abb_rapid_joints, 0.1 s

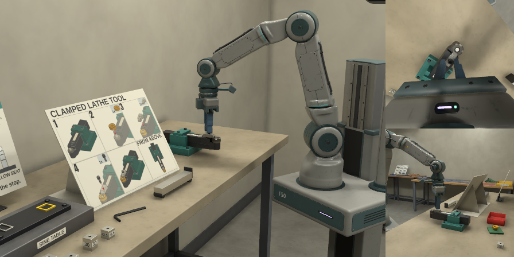R joints 32 8 -21 114 3 59 145, 315 -318 950, -1 0 -100, 33 94 0, 21. Torso joints 402. Base. Camera 1290 1109 1388, -52 -82 -25, -84 54 0
MoveAbsJ [31.9,8.3,-21.0,113.6,3.0,58.8,145.3], vmax, fine, tool0;
g_MoveTo 20.6;
Set_torso [401.8];
Set_base [0.0,0.0,0.0];

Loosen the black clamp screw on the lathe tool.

MoveAbsJ [31.9,8.3,-21.0,113.5,3.0,58.8,145.2], vmax, fine, tool0;
g_MoveTo 0.0;
Set_base [0.1,0.0,0.0];
